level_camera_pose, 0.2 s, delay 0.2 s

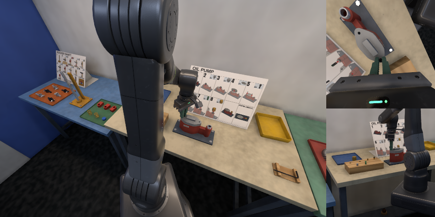R 110 503 470, 0 100 0, -82 1 -57, 9. Camera 1477, 0 69 72, 100 0 0
R527626367500600500418501443009

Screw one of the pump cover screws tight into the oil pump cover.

R528626367500600500404500528000
